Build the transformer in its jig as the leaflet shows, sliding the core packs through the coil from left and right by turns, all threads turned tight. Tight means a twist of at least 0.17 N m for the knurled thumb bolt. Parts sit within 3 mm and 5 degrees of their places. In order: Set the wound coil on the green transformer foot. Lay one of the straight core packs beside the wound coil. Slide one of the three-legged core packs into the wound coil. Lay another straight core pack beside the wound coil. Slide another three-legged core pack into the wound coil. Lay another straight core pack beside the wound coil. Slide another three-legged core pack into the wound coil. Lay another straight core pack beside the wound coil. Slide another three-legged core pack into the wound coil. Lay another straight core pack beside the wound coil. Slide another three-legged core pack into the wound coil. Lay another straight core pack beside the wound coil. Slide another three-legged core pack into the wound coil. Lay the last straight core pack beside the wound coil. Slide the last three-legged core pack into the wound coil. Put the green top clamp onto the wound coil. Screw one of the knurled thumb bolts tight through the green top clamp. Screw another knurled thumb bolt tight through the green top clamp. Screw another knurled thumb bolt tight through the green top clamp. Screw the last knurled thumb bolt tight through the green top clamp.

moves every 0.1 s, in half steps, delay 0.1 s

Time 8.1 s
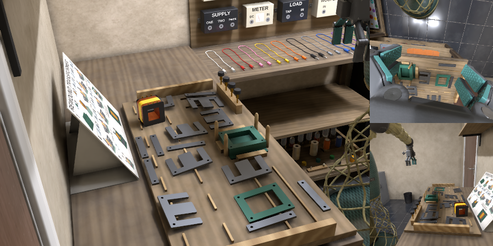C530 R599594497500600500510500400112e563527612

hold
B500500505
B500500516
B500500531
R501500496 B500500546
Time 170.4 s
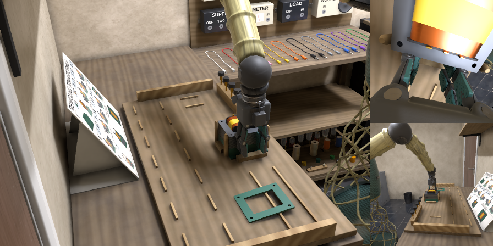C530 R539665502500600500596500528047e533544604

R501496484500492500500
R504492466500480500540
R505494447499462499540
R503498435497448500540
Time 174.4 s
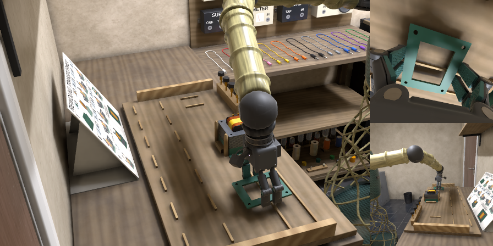C530 R539666460507600504471498596100e538570569

R493454599504500504500
R493458599506500505500
R493456602506500505500
R493456602506500505500
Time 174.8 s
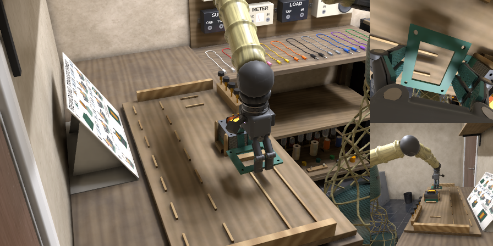C530 R538656481503600506471495596100e532559588

R491456601506500505500
R490458602506500505500
R491462601506500503500e498470591
R494474595506502503500e498482585
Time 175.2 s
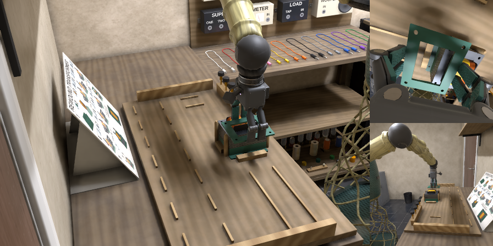C530 R536647503498600509471491595100e531549608

R495492582504502504500
R495510553
R498518526
R499514507
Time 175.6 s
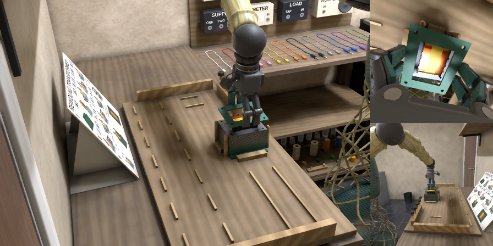C530 R535647518497599511472489595100e531546624

R499504501
hold
hold
R501504499
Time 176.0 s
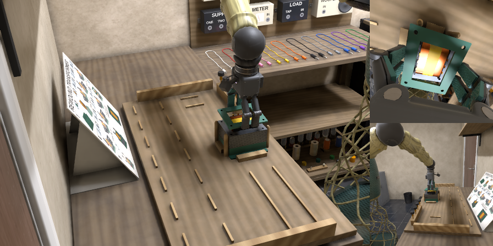C530 R534648519497599511472488595100e530547624

R501510499
R503512500500498500500
R501510501
R500504503
